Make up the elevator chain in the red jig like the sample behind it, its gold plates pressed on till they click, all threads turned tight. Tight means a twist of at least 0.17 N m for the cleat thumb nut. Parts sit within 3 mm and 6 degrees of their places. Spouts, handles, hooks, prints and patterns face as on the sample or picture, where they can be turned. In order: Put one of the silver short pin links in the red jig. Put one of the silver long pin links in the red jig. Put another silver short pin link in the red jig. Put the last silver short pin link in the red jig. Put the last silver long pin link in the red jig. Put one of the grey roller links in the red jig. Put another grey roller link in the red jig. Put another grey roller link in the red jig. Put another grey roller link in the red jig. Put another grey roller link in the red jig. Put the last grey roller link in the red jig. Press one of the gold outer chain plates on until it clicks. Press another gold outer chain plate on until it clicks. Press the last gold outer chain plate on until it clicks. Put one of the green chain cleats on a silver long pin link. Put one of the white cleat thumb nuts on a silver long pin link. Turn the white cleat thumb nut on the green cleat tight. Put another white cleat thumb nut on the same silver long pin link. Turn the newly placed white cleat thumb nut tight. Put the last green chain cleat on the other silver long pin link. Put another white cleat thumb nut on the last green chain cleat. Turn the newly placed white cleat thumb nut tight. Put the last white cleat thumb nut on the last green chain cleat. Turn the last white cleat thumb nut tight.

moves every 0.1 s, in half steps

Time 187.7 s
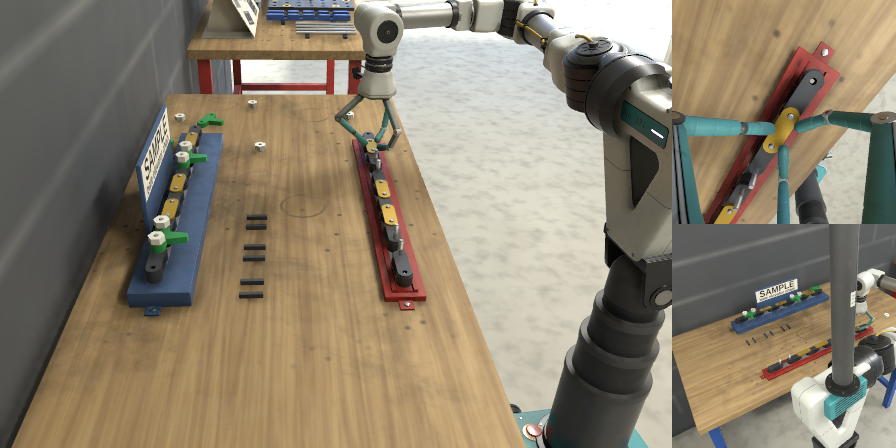C532 R527661583500600499600500507030t500480666i520511667m480511668e609588619

Rt500493501i504503500m496503500
hold
Rt500496501
Rm499501500
hold
R502490498
R502476498
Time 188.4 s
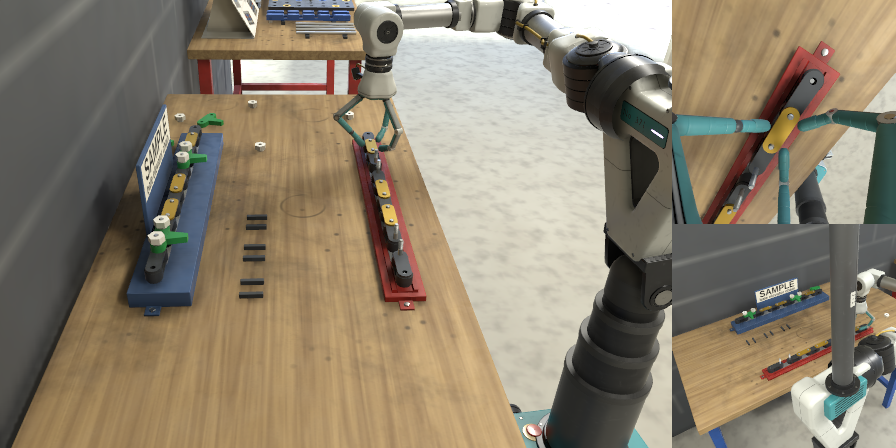C532 R527661583500600499600500507041t500473667i523513667m476514668e609588619

R502460498
R502448496502500500500
R502444496
R502450496
R502464498
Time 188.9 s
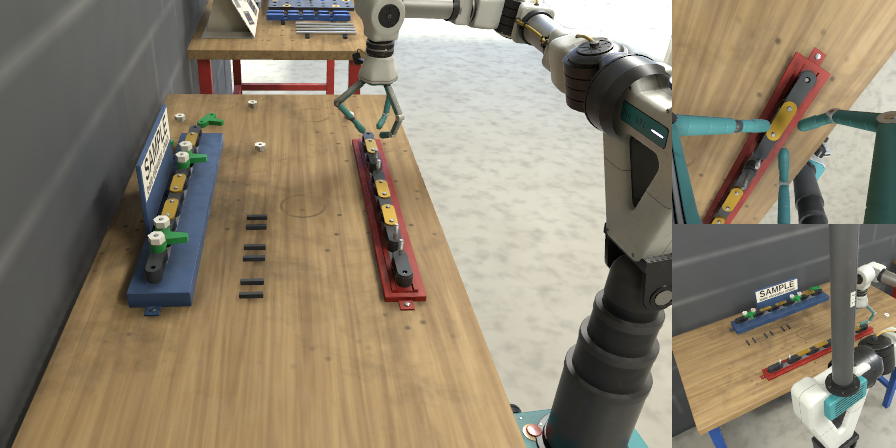C532 R527653583500600500600500507041t500473667i523513667m476514668e608587619

R502480498
hold
hold
hold
Rt500498502i501501502m499501501
Rt500487513i510506513m491505513
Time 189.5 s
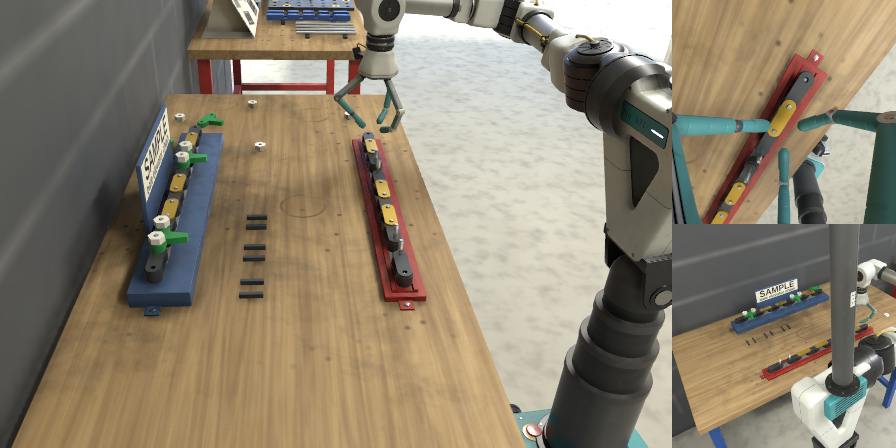C532 R527650583500600500600500507042t500473668i523513668m476514668e608587619

Rt500464527i530517527m471517527
Rt500451528i544525528m456525528
Rt500454516i545526516m454526516
Rt500475505
Rt500485500i513508500m488507500
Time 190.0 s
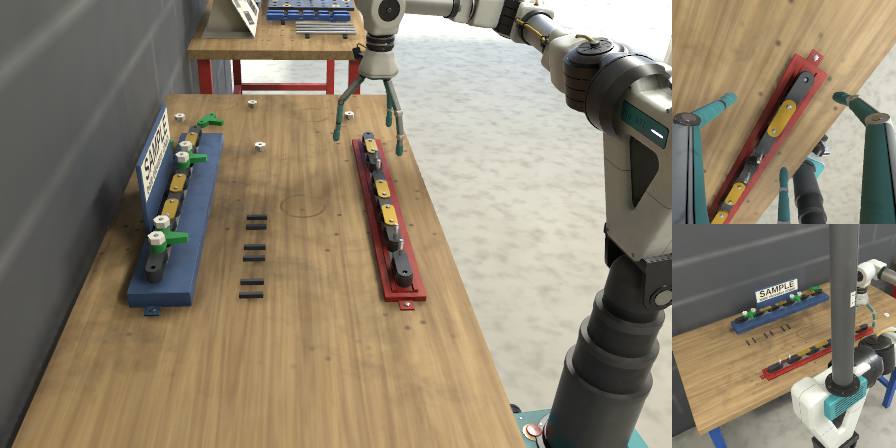C532 R527650583500600500600500507170t500411700i580546699m419546700e608587619

hold
Ri501501500
R500494496t500504500i495497500m504498500
R495482491500502502500t500511500i491494500m509495500
R482474482500506502500t500511500i490494500m510494500
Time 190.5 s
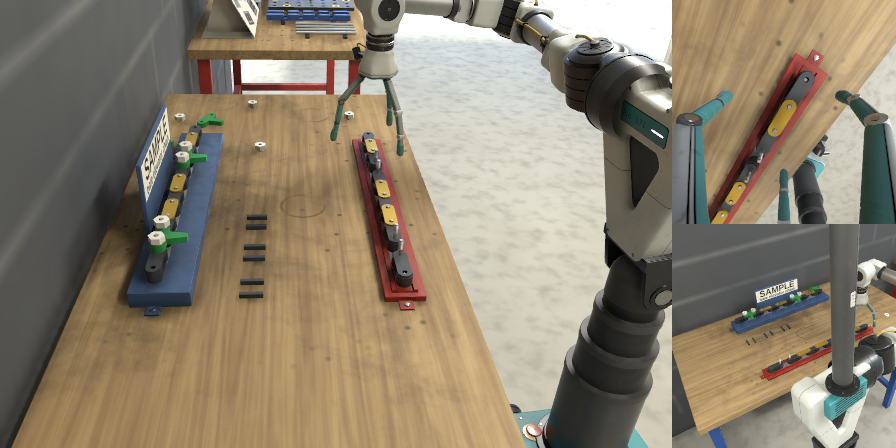C532 R526649582500600500600500507167t500410700i578545700m422545700e607588618

R457472464500512500500t500511500i490494500m510494500
R433476445500518500500t500511500i490494500m510494500
R413482427500524500500t500511500i490494500m510495500
R403486420502528500500t500510500i490494500m510495500
R402490416502528500500t500511500i490494500m510494500
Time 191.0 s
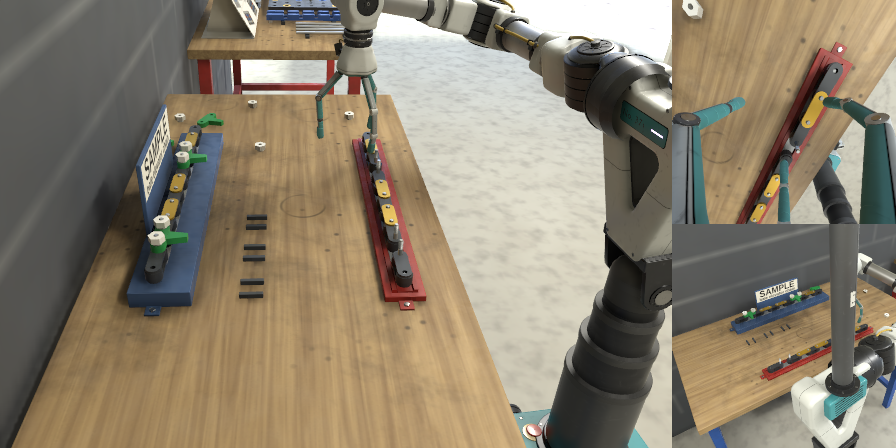C532 R512645572500600500600500493129t500429700i562535700m438536700e588592614

R401496418502528500500t500511500i490494500m510494500e379520444
R407502423500526502500t500511500i489494500m510494500
R420508432500522502500t500511500i489494500m510494500
R444516451500516502500t500511500i489494500m510494500
R467522471t500511500i489494500m510494500
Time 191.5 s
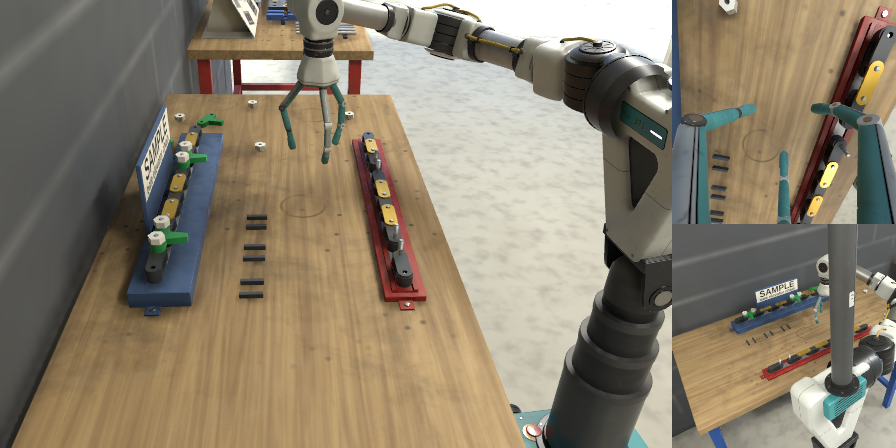C532 R495646558500600500597500477095t500445700i546526700m453527700e566596603

R485516487t500511500i489494500m510494500
Rt500512500i490494500m510494500
Rt500512500i490494500m511494500
Rt500503499i497498499m503498499
Rt500507498i491495498m509495498
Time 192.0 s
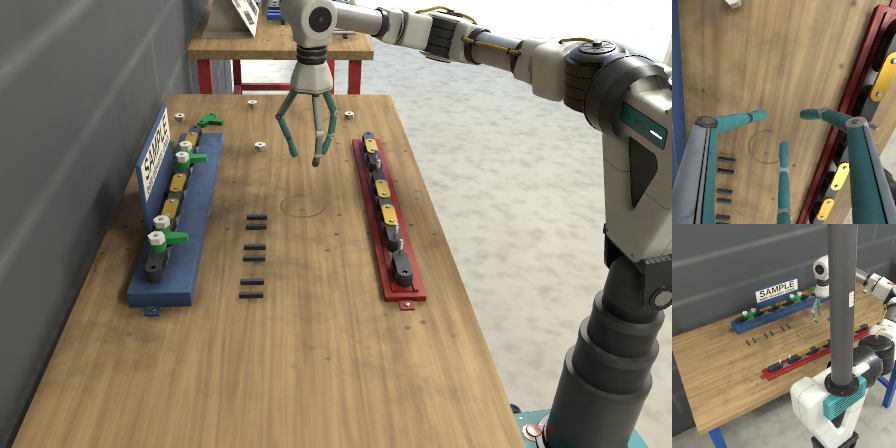C532 R491649555500600500597500475057t500464700i529517699m469517699e565597602

Rt500504500i498499500m503499500
Rt500504500i496498500m504498500
Rt500499501i502501501m499500501 B500499500
Rt500500501 B502493499
B505484497
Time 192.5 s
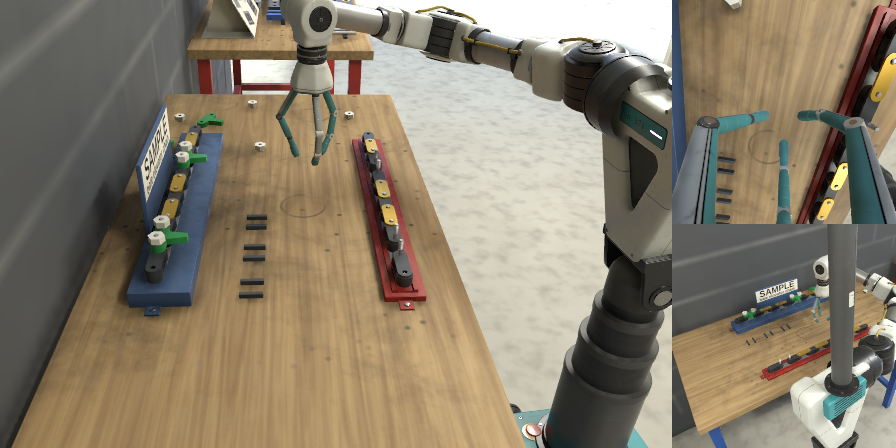C532 R491648555500600500597500475050t500468699i526515699m473515699e565597603

Rt500501500 B508475496
B511466495
B514458493
B516451492
B517446491
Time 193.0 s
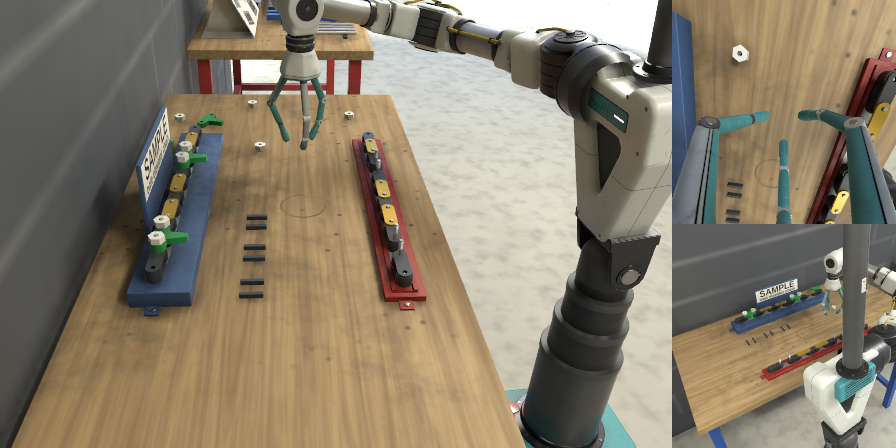C532 R484648577500600500596500472050t500469700i527516699m472516699e559597623

B518442490
B519439490
B520437490
B521437489
B520438489
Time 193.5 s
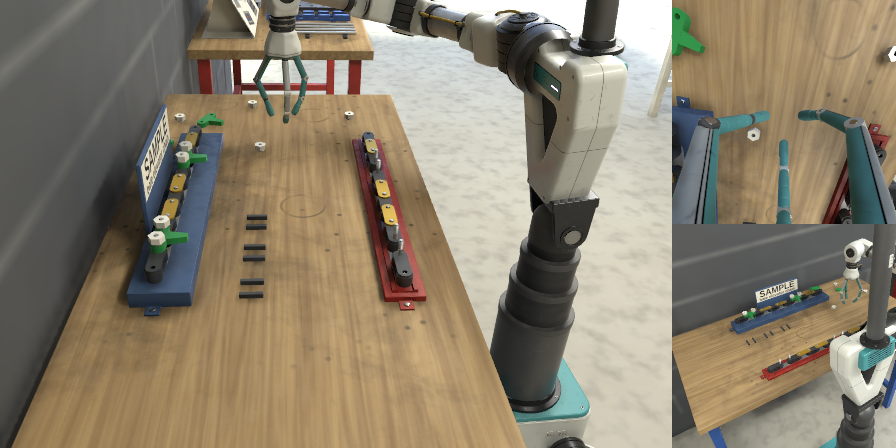C532 R472649615500600500595500469050t500469700i527516699m472516699e548597656

B519440490
B518443491
B516449492
B514455493
B512463494
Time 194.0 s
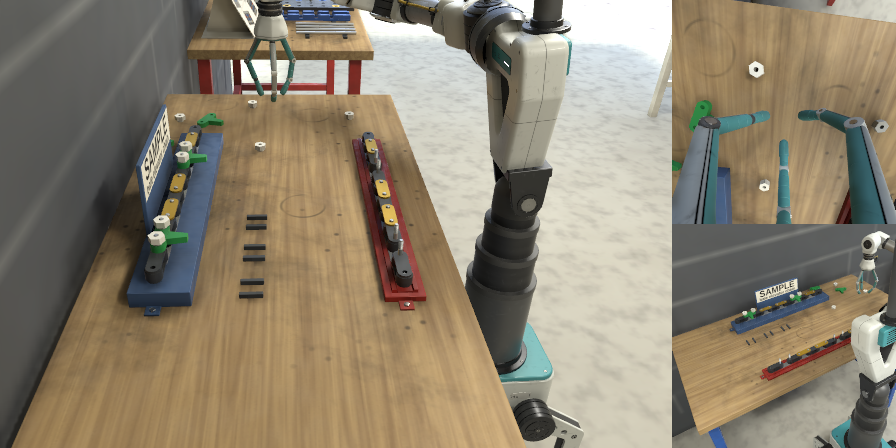C532 R463649648500600500594500466050t500469700i527516699m472516699e540597686

R504494492 B510471495
B507480496
B504488498
hold
hold
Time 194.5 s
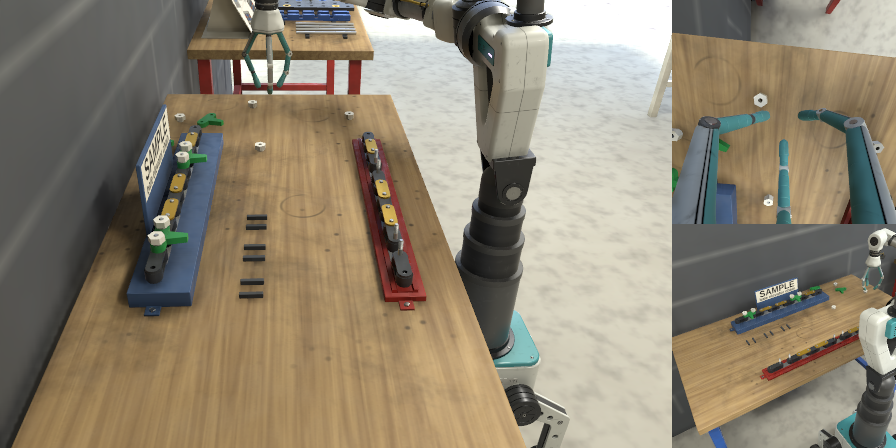C532 R460649659500600500594500465050t500469700i527516699m472516699e537597697

hold
hold
hold
hold
hold
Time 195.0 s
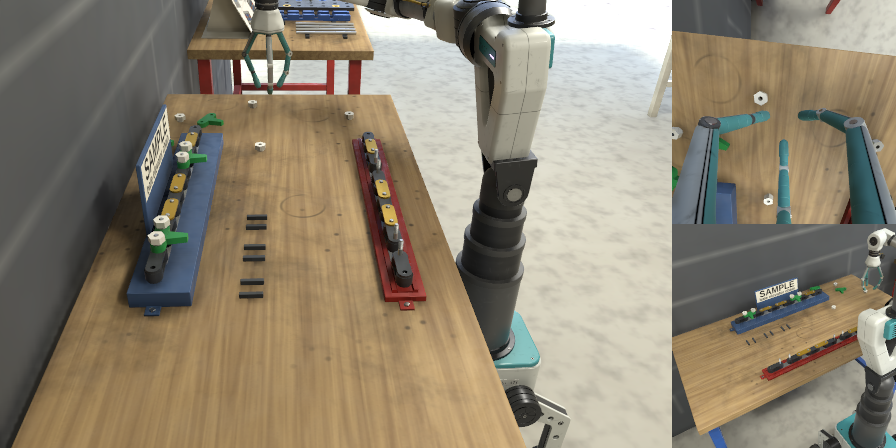C532 R460648658500600500594500465050t500469700i527516699m472516699e538597697

hold
hold
hold
R490498490
R474500482
R452502466
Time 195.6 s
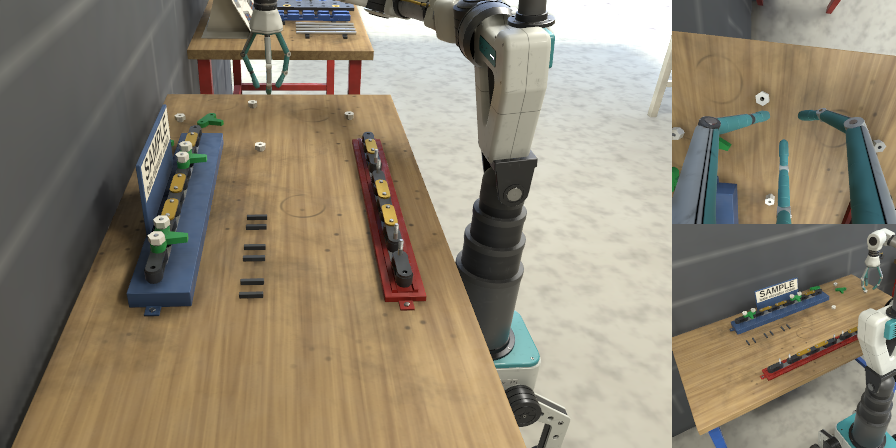C532 R459649657500600500594500465050t500469700i527516699m472516699e536597696

R432504455
R415504445
R403506439
R397506435
R397510433
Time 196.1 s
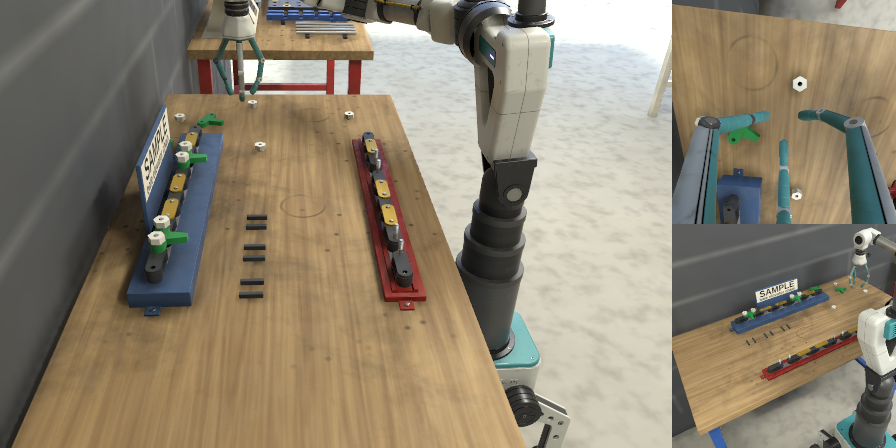C532 R441650647501600500594499465050t500469700i527516699m472516699e519598683

R403514437
R413518443
R438522459
R460522472502498502500
R480518486
